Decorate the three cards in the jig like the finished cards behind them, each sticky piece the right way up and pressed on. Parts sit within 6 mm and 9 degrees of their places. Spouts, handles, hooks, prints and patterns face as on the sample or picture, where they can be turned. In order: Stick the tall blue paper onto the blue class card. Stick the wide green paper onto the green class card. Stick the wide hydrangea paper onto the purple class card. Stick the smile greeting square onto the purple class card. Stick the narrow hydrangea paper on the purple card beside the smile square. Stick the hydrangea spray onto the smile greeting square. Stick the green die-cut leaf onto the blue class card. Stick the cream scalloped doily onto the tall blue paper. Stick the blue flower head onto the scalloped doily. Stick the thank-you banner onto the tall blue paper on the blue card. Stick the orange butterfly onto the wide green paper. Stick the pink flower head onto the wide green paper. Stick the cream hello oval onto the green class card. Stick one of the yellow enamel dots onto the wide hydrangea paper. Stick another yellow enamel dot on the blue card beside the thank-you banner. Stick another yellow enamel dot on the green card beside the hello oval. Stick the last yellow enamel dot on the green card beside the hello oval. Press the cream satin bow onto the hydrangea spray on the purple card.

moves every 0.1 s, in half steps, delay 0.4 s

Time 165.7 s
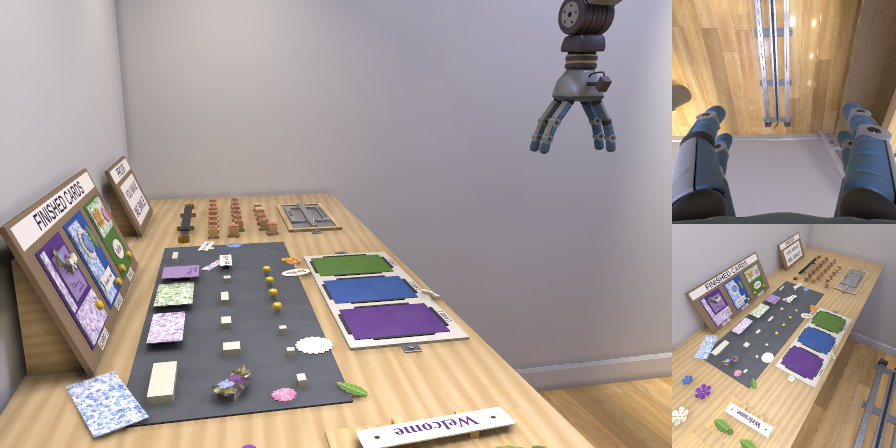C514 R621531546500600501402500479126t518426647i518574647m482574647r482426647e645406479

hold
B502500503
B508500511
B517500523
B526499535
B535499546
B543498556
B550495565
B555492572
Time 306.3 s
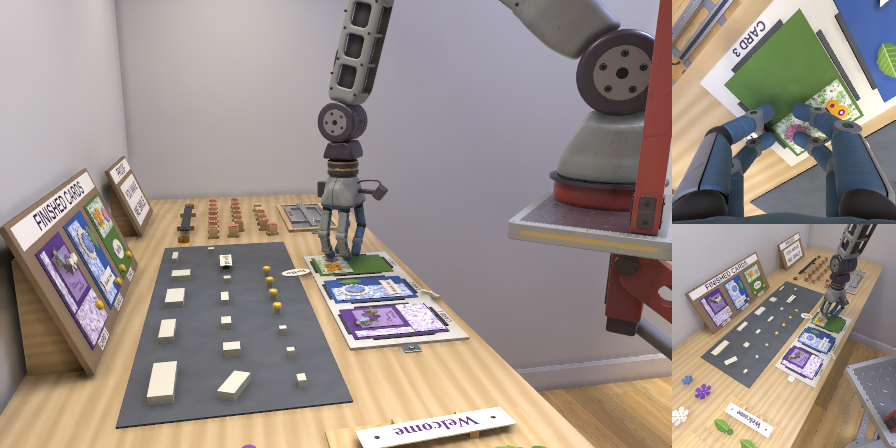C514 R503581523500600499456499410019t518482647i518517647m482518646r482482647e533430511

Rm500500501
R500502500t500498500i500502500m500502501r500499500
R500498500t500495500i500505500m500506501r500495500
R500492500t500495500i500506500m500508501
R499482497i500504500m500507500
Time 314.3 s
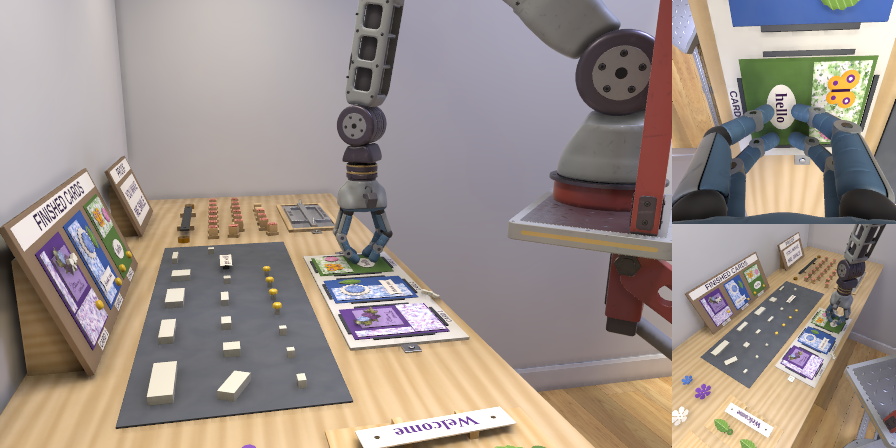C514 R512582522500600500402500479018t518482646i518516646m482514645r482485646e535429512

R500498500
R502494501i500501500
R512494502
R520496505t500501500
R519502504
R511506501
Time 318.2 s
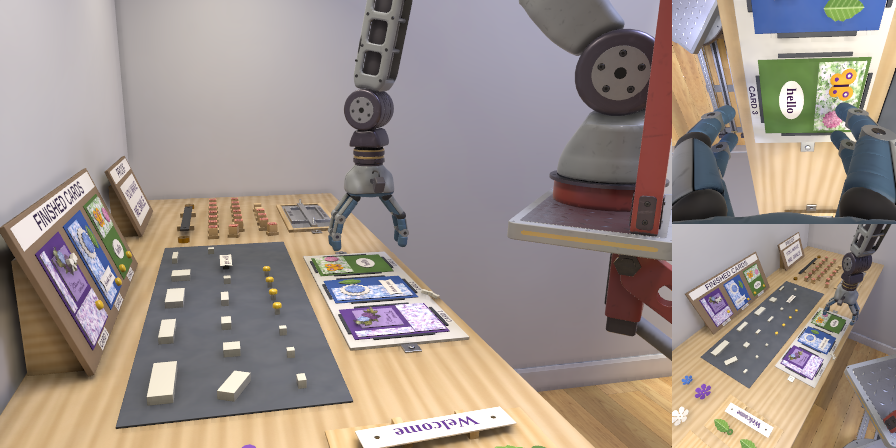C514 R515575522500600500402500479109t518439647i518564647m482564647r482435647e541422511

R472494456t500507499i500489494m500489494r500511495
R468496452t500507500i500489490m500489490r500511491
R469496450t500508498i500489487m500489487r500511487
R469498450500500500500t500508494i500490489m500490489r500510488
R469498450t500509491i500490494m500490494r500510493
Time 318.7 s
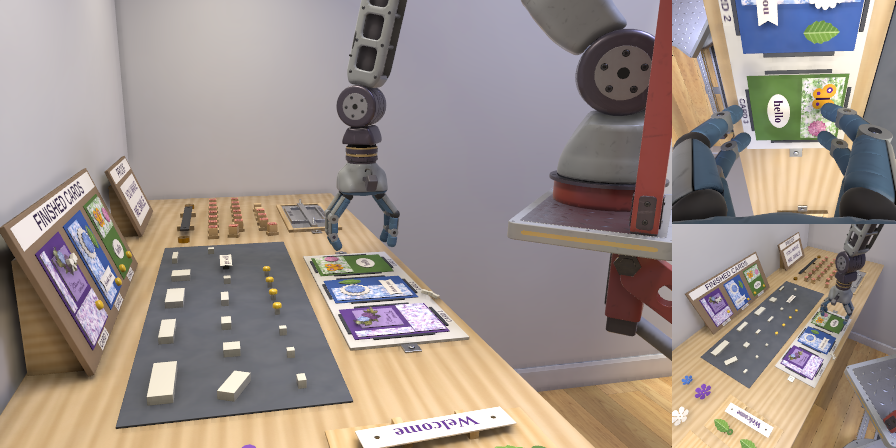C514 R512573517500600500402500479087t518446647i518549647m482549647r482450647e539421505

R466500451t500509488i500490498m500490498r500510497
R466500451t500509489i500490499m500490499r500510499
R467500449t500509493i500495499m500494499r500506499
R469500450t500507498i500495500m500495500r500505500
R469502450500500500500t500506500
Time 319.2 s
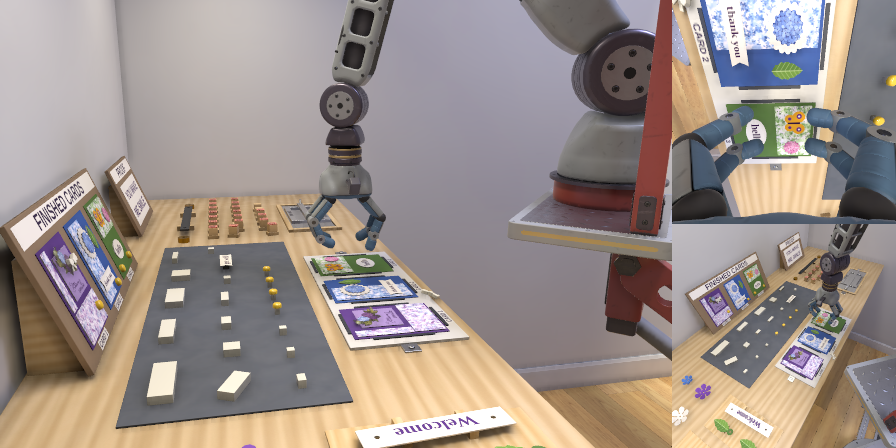C514 R503572503500600500402500479053t518461641i518530631m482529631r482470632e536422496

R468504452t500505500
R466504451t500507500
R467504449t500501500
R467504449t500502499i500496498m500496498r500505498
R466506451500502500500t500501500i500500499m500500499r500501500
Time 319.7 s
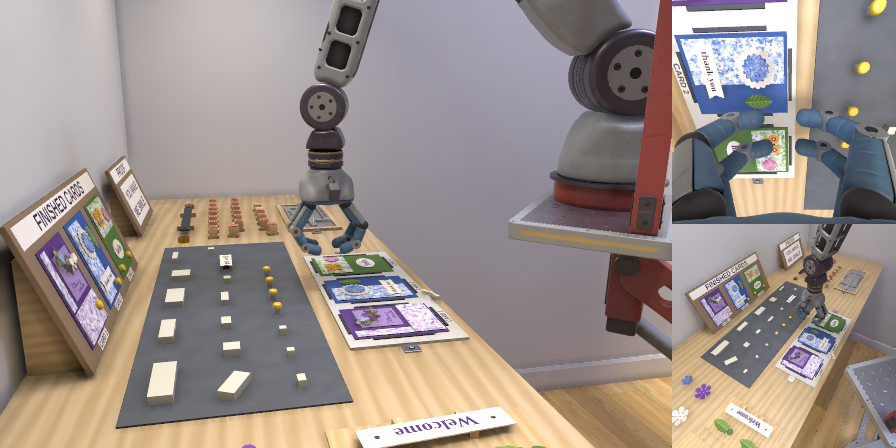C514 R495572490500600500402500479029t518474631i518520631m482519631r482480631e533424487

R468506452i500499499m500499499r500501499
R469508450t500502500i500502501m500502501r500498501
R469510450
R469512453
R473512459
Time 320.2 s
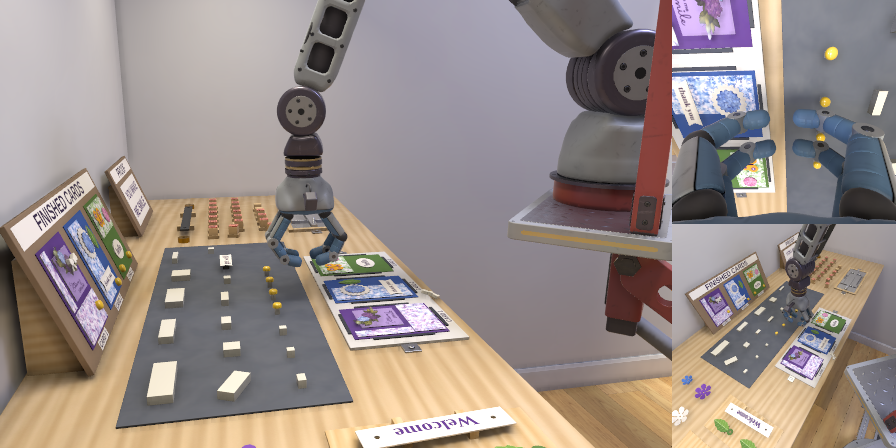C514 R486573477500600500402501480021t518479630i518517630m482516630r482483630e529427478

R478514467
R483516474
R489516482
R493512492
R498508496
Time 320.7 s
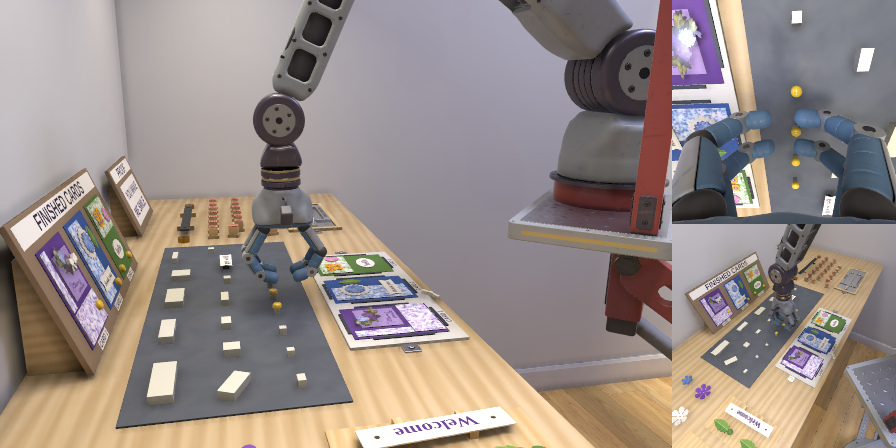C514 R478576465501600500402501480021t518481630i518518631m482518631r482482631e526432470

hold
hold
hold
hold
R502508501
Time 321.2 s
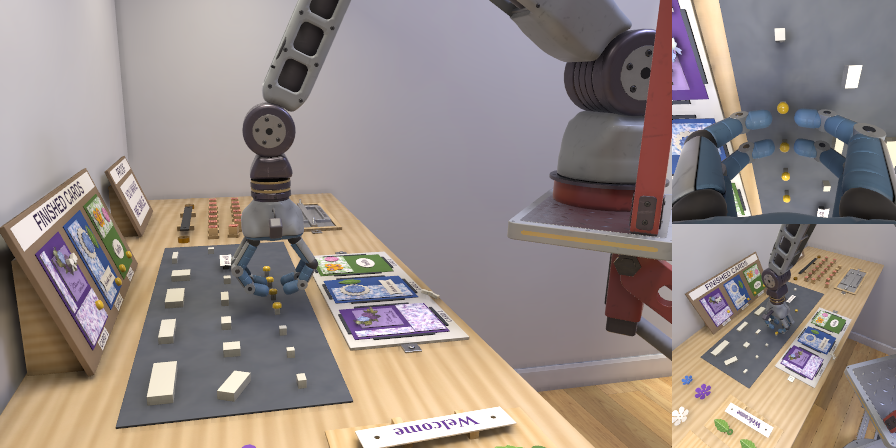C514 R476579461501600500402501480021t518481630i518518631m482518631r482482631e524436468

R502518501
R502522501
R499518502
R499514502
R500510500
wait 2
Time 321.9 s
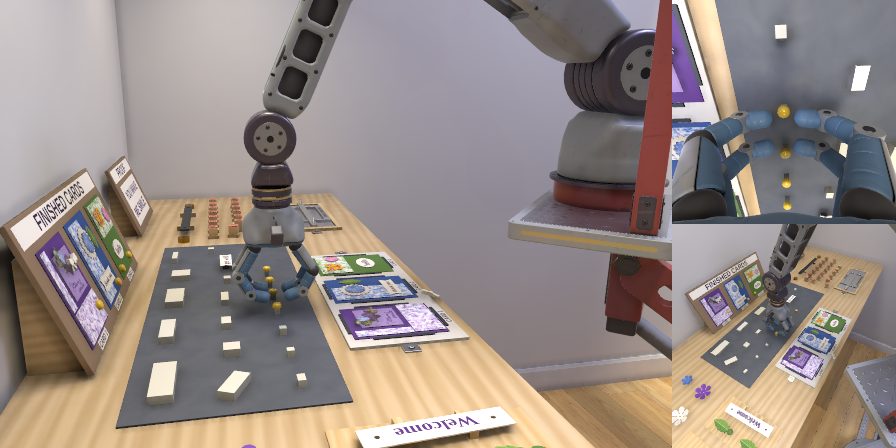C514 R476582461501600500402501480021t518481630i518518631m482518631r482482631e522438467

R500500500
hold
Rt500502500i500498500m500498500r500502500
Rt500505500i500495500m500495500r500505500
Rt500505500r500505500
Rt500504500i500495500m500495500r500505500
Rt500503500i500495500m500495500r500505500
Rt500503500i500495500m500495500r500505500
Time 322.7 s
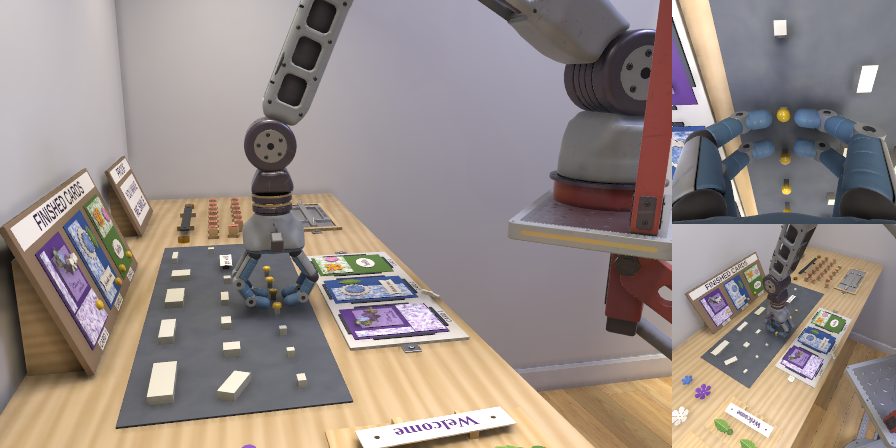C514 R476584461500600500402500480021t518482630i518518631m482518631r482482631e521439467

Rt500498500i500500499m500495500r500506500
Rm500495500r500506500
Rt500500499i500498499m500499499r500501499
Rt500504499i500495499m500498498r500502498
Rt500505498i500493497m500496496r500504496
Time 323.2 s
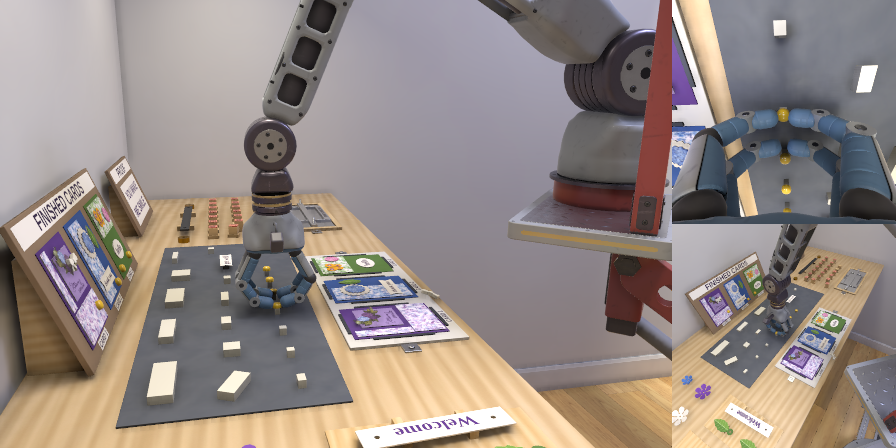C514 R476584461500600500402500480009t518487631i518512631m482510631r482489631e521439467

Rm500496497r500504497
Ri500493497m500496498
hold
hold
R504500500m500497499
R506500501501500503500
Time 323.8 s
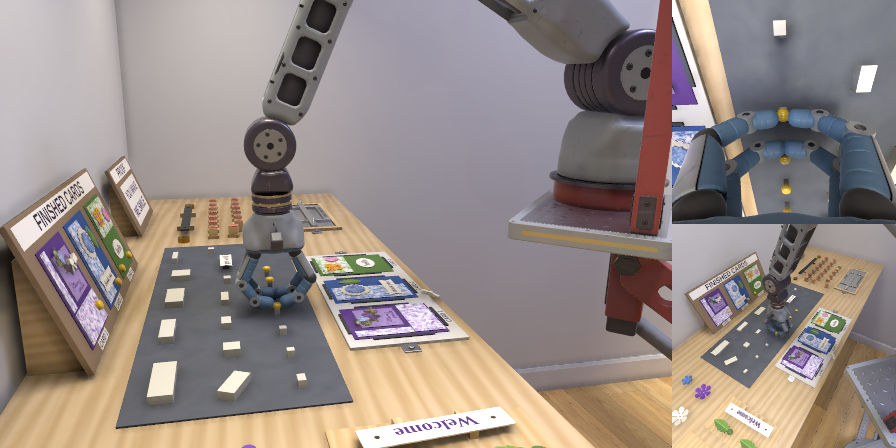C514 R476584461500600500402500480008t518488630i518512631m482506629r482494629e521439467

R508500502
R506498501t500503499
R503496502
R500492500
R500488500
R503484499
R512482500
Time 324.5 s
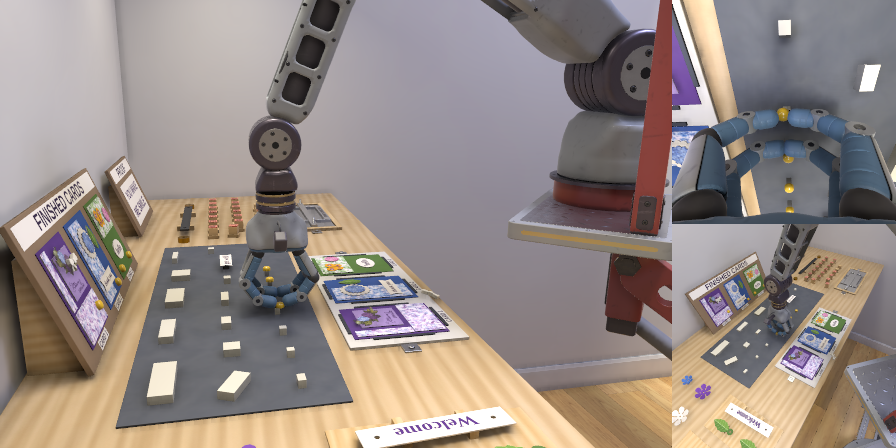C514 R477583462499600500402499481008t518487631i518512631m482506629r482494629e522438467

R527480501
R551484504
R571488504
R592492504
R605494505
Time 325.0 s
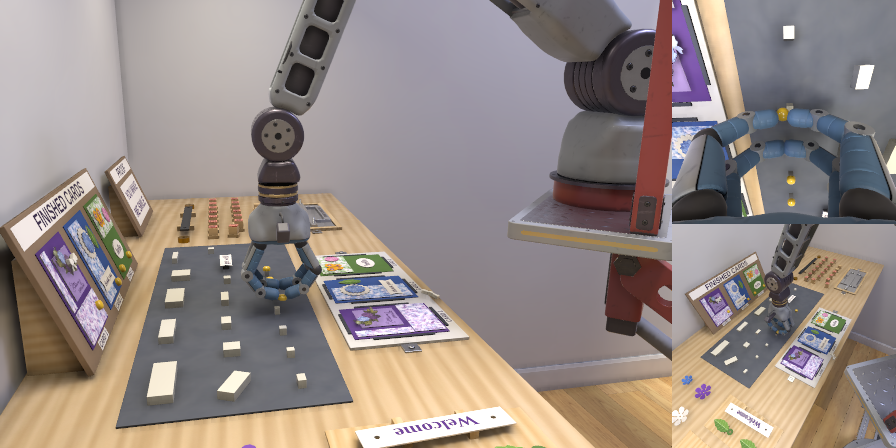C514 R478580462499600500402499480008t518487631i518511631m482506629r482494629e524436468

R613500507
R612504506
R605510505
R597514504
R579518503
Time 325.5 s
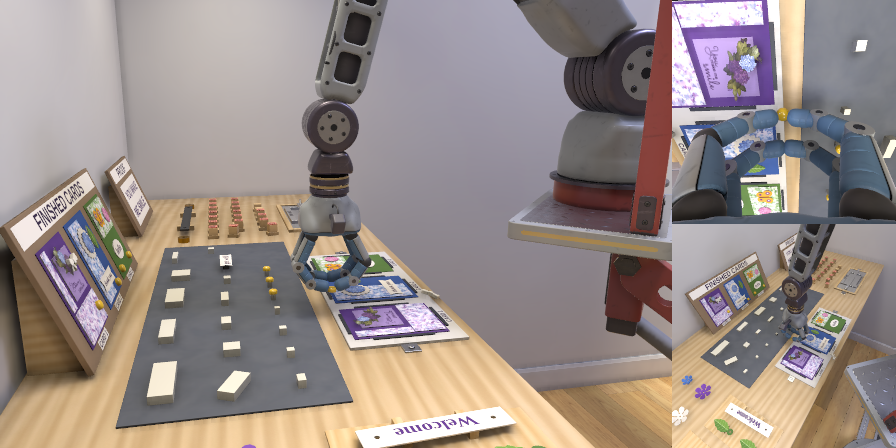C514 R500578463499600500402499480008t518487631i518511631m482506629r482494629e531427467

R563518503
R542520503
R526522503
R511516501
R504508500
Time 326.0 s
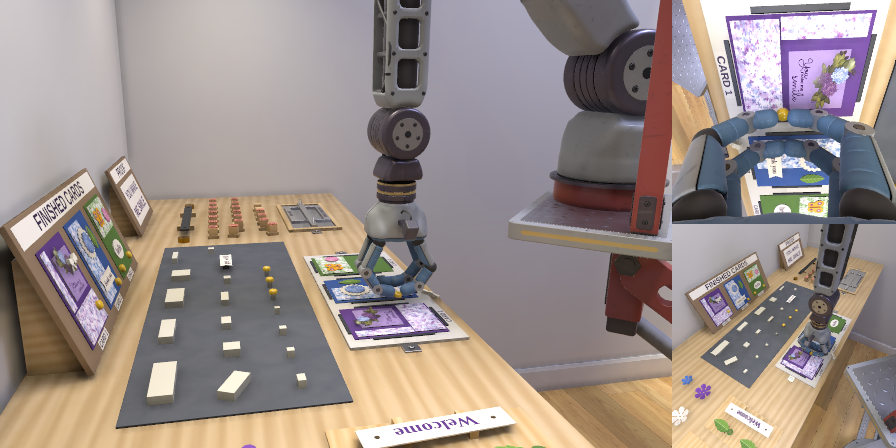C514 R524581464499600500402499480008t518487631i518511631m482506629r482494629e533424466

hold
hold
hold
R498502499
R498506499
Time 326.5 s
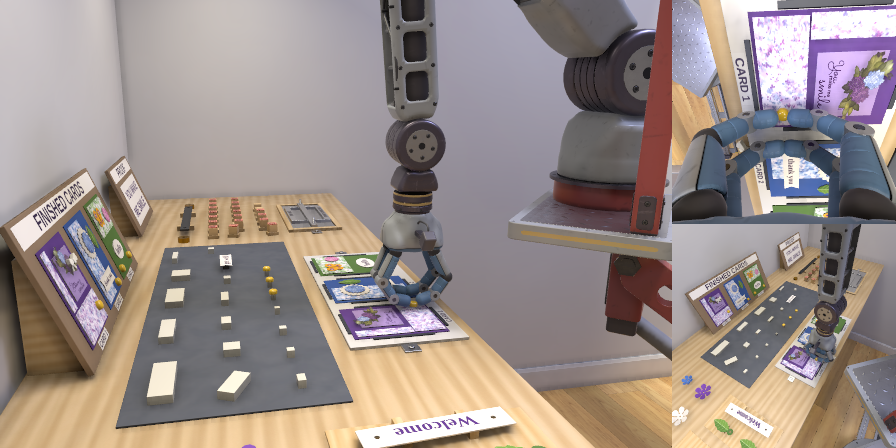C514 R529585464499600500402499480008t518487631i518511631m482506629r482494629e531428464

R500508500
R500508500
R500506500
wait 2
Rt500502499i500497499m500498499r500502499
Rt500501500i500499500m500499500r500501500
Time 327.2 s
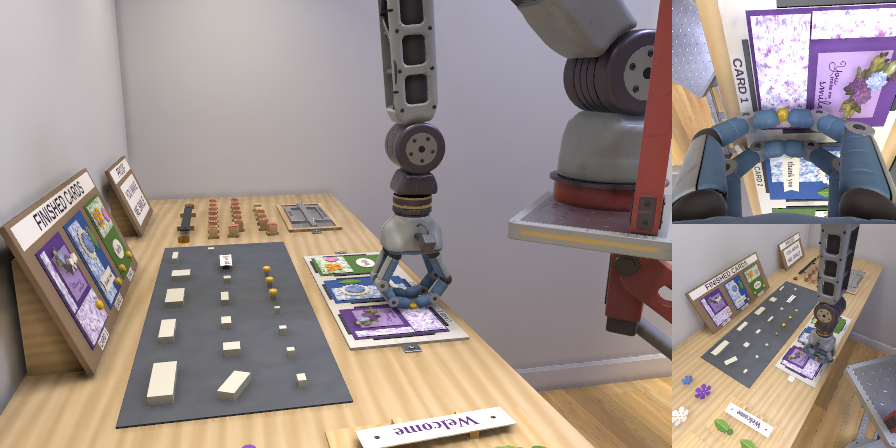C514 R528586464499600500402499480008t518487631i518512631m482506629r482494629e530429464

Rt500499500i500501500m500501500r500499500
R500502500
R500500500t500498500i500502500m500501499r500499499
Rt500498500m500502499r500499499
Rt500494500i500505500m500505500r500495500
Ri500506500m500510501r500490501
Rt500498500i500504500
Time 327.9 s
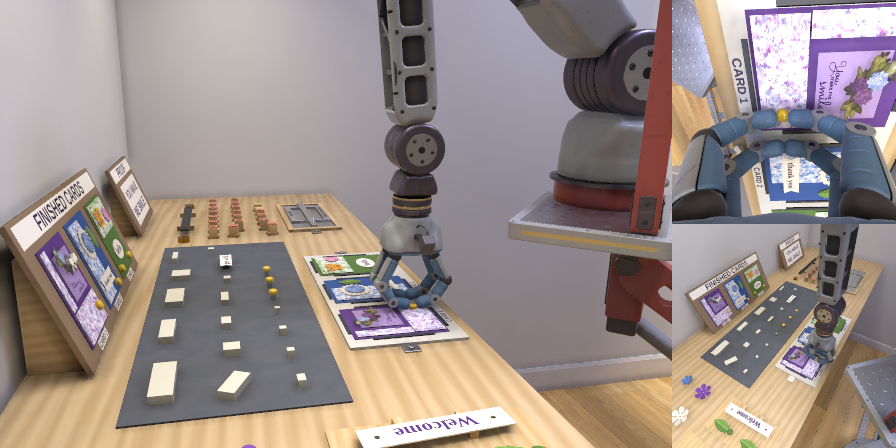C514 R528586464499600500402499480010t518487630i518512630m482507630r482493630e529429464

Rm500506501r500494501
R500498500
R500494500
R500488500
R499480502
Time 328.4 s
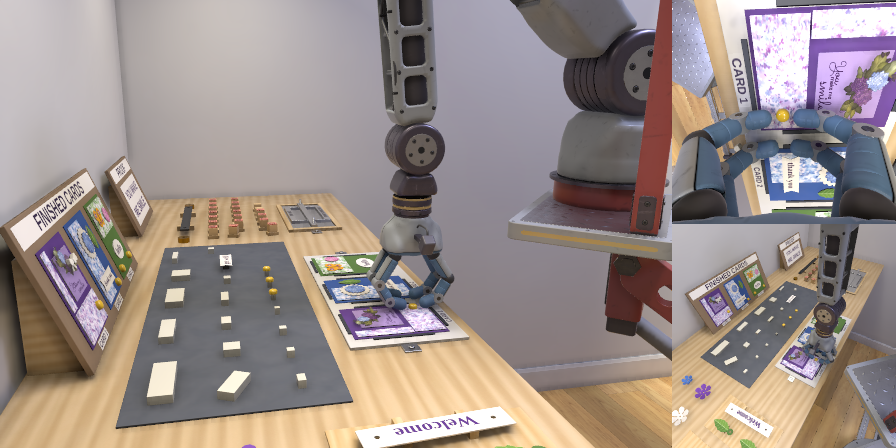C514 R528586464499600500402499480021t518481630i518518630m482516630r482485630e529429464

R495472501
R476470505500502500500
R457472507498506499500
R437478514500508500500
R421482517500510500500
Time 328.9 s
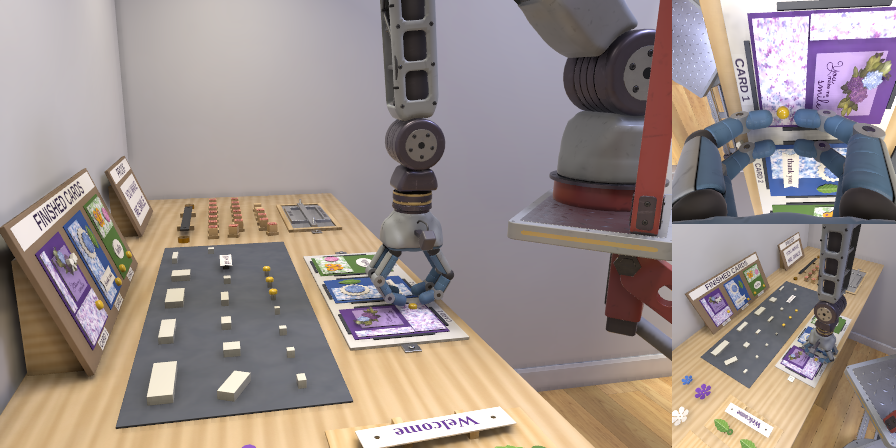C514 R528584464499600500402499480020t518482630i518518630m482518630r482482630e531427464

R405488522502512501500
R395490523500514500500
R391496525500514500500
R392498524500514500500
R398502522502512501500
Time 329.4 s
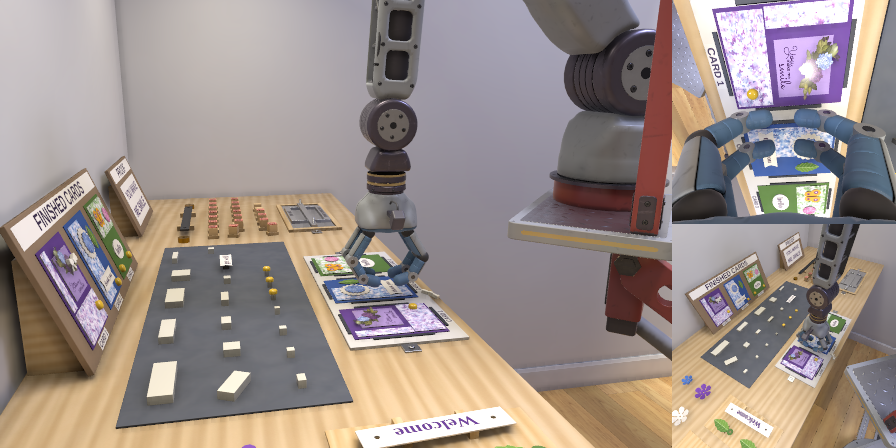C514 R516577467499600500401499485020t518482630i518518630m482518630r482482630e535422469

R405506522500512500500
R420510519500512500500
R434512515500512500500
R456512509502508501500
R471514506501506503500
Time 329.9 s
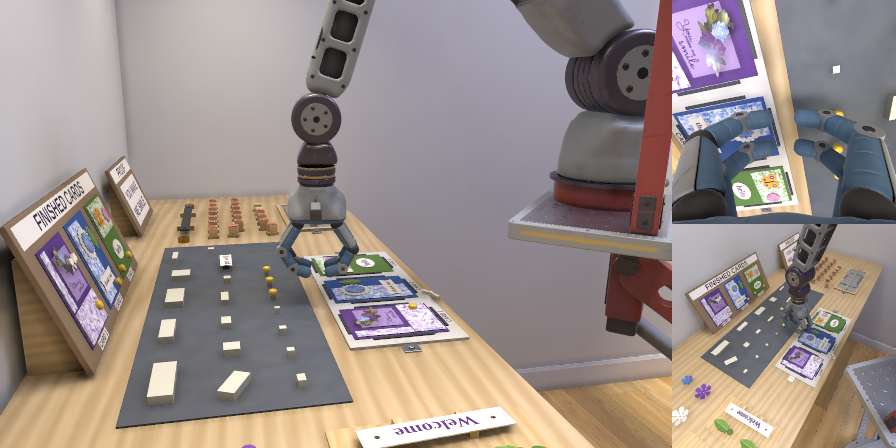C514 R490576473500600500400500497020t518482630i518518630m482518630r482482630e529428475

hold
R497504501
hold
hold
hold
